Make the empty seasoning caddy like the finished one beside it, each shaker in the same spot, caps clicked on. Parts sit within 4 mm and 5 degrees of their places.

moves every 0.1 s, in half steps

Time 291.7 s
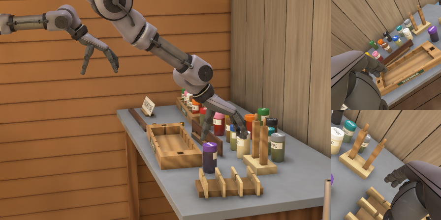C513 R540602598500600500597500523096t515488623i526605624m505606625r484606622l460602603e467500554 L440563682500600500403500477096t515512623i526395624m505394625r484394622l460398603e336512660

hold
hold
R503502494500502497500
R507504487500504494500
R510506479502506490500
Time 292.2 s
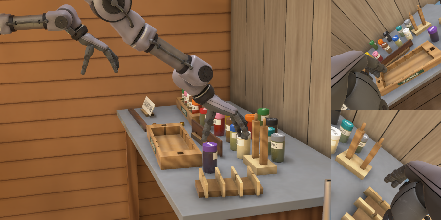C513 R541602596503600500598497522096t515488623i526605624m505606625r484606622l460602603e466501553 L440563682500600500403500477096t515512623i526395624m505394625r484394622l460398603e336512660

R513508471502508487500
R516510462503508483500
R521510455505508479500
R519508451506508475500
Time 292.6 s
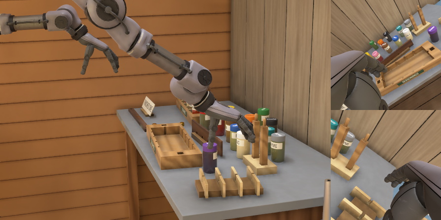C513 R545604588516599503597484516096t515488623i526605624m505606625r484606622l460602603e463505550 L440563682500600500403500477096t515512623i526395624m505394625r484394622l460398603e336512660

R517506445508508473500
R511504442509506472500
R508498439512502472500
R498496438513496473500
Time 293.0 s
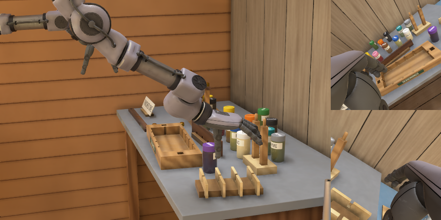C513 R548604576535593509593464511096t515488623i526605624m505606625r484606622l460602603e455513543 L440563682500600500403500477096t515512623i526395624m505394625r484394622l460398603e336512660

R490494438515492475500
R481490440515488478500e437538458
R469490441513484485500e431532460
R459486445513480490500e430526456
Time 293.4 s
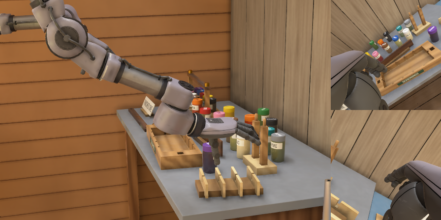C513 R544602564546586523585450516096t515488623i526605624m505606625r484606622l460602603e442520534 L440563682500600500403500477096t515512623i526395624m505394625r484394622l460398603e336512660

R446490444510478499500e427526450
R435492441508478506500
R432490443504480513500
R425492439500482520500
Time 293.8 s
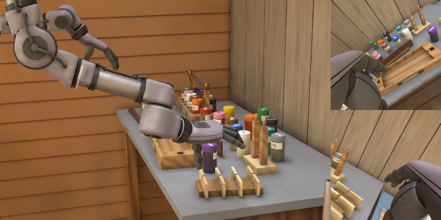C513 R532600554538586533584453526096t515488623i526605624m505606625r484606622l460602603e427525523 L440563682500600500403500477096t515512623i526395624m505394625r484394622l460398603e336512660

R423490438495486524500
R422488433492492527500
R426484432490498527500
R431480434485502525500
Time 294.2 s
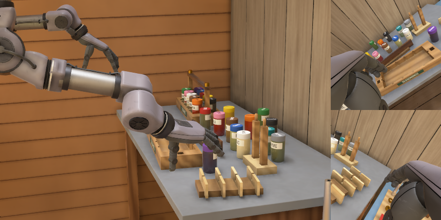C513 R513597538517594529590473534096t515488623i526605624m505606625r484606622l460602603e411525513 L440563682500600500403500477096t515512623i526395624m505394625r484394622l460398603e336512660

R436476434483508525500
R442470437481512524500
R450464440481516518500
R457464447483518514500
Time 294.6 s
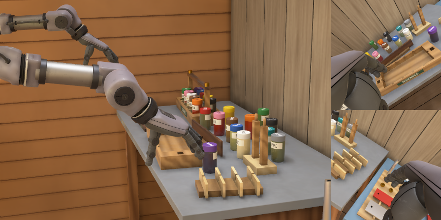C513 R501591524505599514596492528096t515488623i526605624m505606625r484606622l460602603e399523504 L440563682500600500403500477096t515512623i526395624m505394625r484394622l460398603e336512660

R461462451483518511500
R470462457484518507500
R477464464487516504500
R481468471489514503500
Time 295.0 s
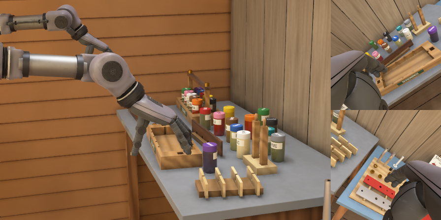C513 R494583515501600504599498516096t515488623i526605624m505606625r484606622l460602603e392519498 L440563682500600500403500477096t515512623i526395624m505394625r484394622l460398603e336512660

R485474478492512500500
R490482487494508500500
R495490491496504501500
hold
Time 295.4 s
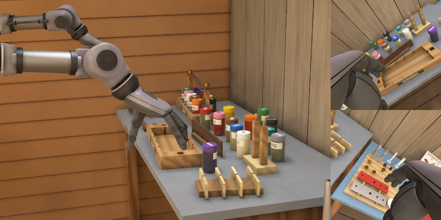C513 R492579512501600500599499511096t515488623i526605624m505606625r484606622l460602603e389518496 L440563682500600500403500477096t515512623i526395624m505394625r484394622l460398603e336512660

R500500500
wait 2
L533520496
L567540491
R503498497 L588550488
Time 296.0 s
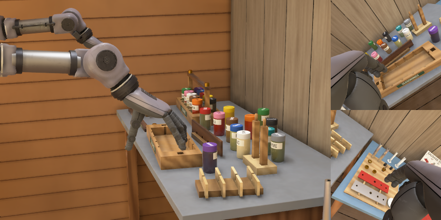C513 R492580512501600500599499511096t515488623i526605624m505606625r484606622l460602603e389518497 L444566681500600500403500477096t515512623i526395624m505394625r484394622l460398603e345518654

L579548490
L564538491
L544524494
L520512498
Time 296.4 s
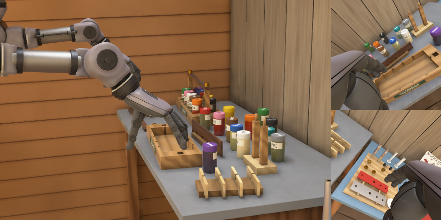C513 R492579512501600500599499511096t515488623i526605624m505606625r484606622l460602603e389518496 L460576679500600500403500477096t515512623i526395624m505394625r484394622l460398603e361525646

hold
hold
hold
hold
L499498501
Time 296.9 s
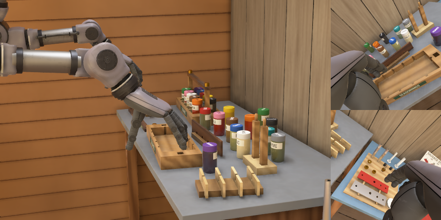C513 R492579512501600500599499511096t515488623i526605624m505606625r484606622l460602603e389518496 L461576679500600500403500477096t515512623i526395624m505394625r484394622l460398603e362525645

R500498500e499506496 Le500508503
Re497512491 Le500516503
Re497516489 Le500520503
Re497516486 Le500524503
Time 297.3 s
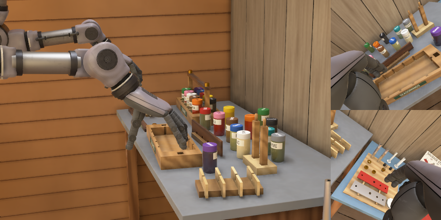C513 R492579512501600500599499511096t515488623i526605624m505606625r484606622l460602603e389520495 L461576679500600500403500477096t515512623i526395624m505394625r484394622l460398603e361528646

Re499520484 Le501528504
Re499524482 Le500532506
Re500526477 Le501538507
R500498500e502526476 Le503540509
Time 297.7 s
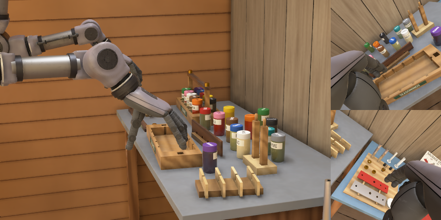C513 R492579512501600500599499511096t515488623i526605624m505606625r484606622l460602603e389525491 L461576679500600500403500477096t515512623i526395624m505394625r484394622l460398603e361534647

Re503528472 Le505542509
Re505526470 Le505542509
Re506526469 Le507544510
Re508524468 Le508544511
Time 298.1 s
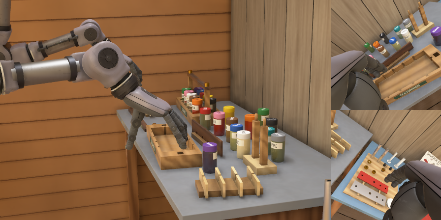C513 R492579512501600500599499511096t515488623i526605624m505606625r484606622l460602603e389530485 L460576679500600500403500477096t515512623i526395624m505394625r484394622l460398603e362543649

Re509522466 Le510544513
Re512520466 Le511542512
Re513516465 Le511542512
Re513514462 Le512542513
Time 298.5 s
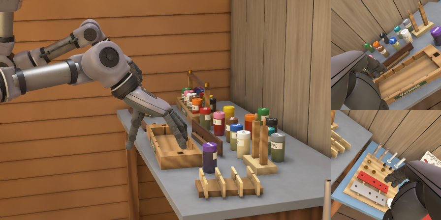C513 R492579512501600500599499511096t515488623i526605624m505606625r484606622l460602603e392535478 L461576679500600500403500477096t515512623i526395624m505394625r484394622l460398603e363552651

Re515510461 Le514542514
R500502500e515506464 Le514538514
Re515502469 Le513530510
Re513498473 L500502500e510524507
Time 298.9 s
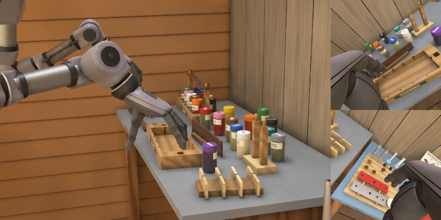C513 R492579512501600500599499511096t515488623i526605624m505606625r484606622l460602603e395536470 L461576679500600500403500476096t515512623i526395624m505394625r484394622l460398603e366560654

Re510498479 Le508518506
hold
R500502500
hold
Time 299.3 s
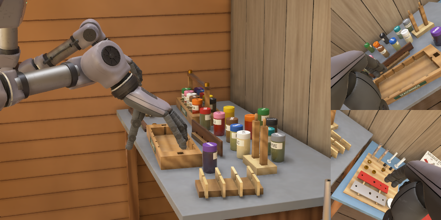C513 R492579512501600500599499511096t515488623i526605624m505606625r484606622l460602603e397536468 L461576679500600500403500477096t515512623i526395624m505394625r484394622l460398603e367563655

hold
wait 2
B502504503
B506513509
B511524517
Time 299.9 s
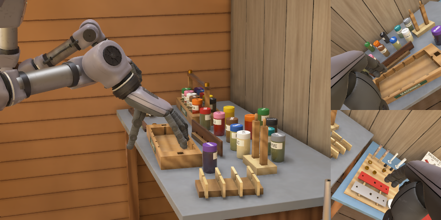C513 R493579515501600500599499512096t515488623i526605624m505606625r484606622l460602603e398536470 L460576681500600500403500476096t515512623i526395624m505394625r484394622l460398603e366562656

B515534524
B519542530
B522551536
B524556540
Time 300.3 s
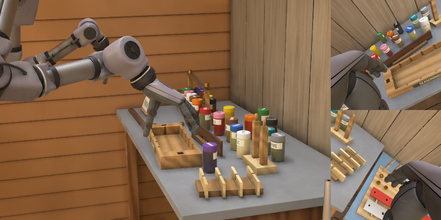C513 R502579543501600500598499520096t515488623i526605624m505606625r484606622l460602603e411536490 L455576706500600500405500467096t515512623i526395624m505394625r484394622l460398603e363562673

B526561543
B526562543
B527564545
B526561543
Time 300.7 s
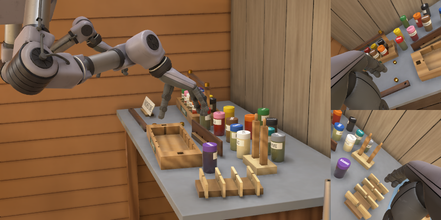C513 R510579587501600500595499532096t515488623i526605624m505606625r484606622l460602603e426536522 L442576743500600500410500456096t515512623i526395624m505394625r484394622l460398603e356562698

B525560543
B523554538
B521548534
B517540528
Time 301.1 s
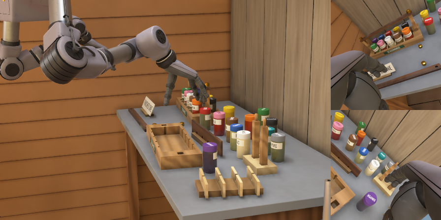C513 R512579623501600500591499542096t515488623i526605624m505606625r484606622l460602603e437536553 L429576770500600500415500447096t515512623i526395624m505394625r484394622l460398603e347562719

B514531522
B509521515
B505510508
hold
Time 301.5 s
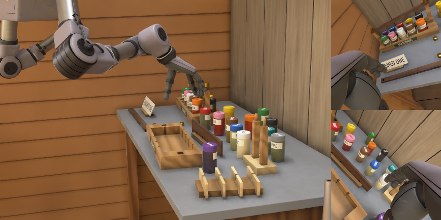C513 R512579643501600500588499547096t515488623i526605624m505606625r484606622l460602603e440536566 L420576786500600500419500442096t515512623i526395624m505394625r484394622l460398603e342562728

hold
hold
hold
hold
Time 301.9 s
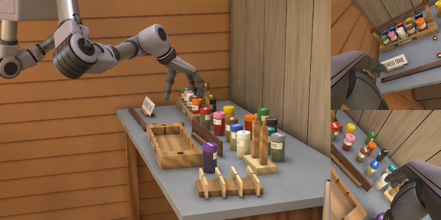C513 R512579643501600500588499547096t515488623i526605624m505606625r484606622l460602603e440536566 L420576785500600500419500442096t515512623i526395624m505394625r484394622l460398603e342562727

hold
hold
Rr500498500
Rr502475500l502490504
Rr505445484l508461504
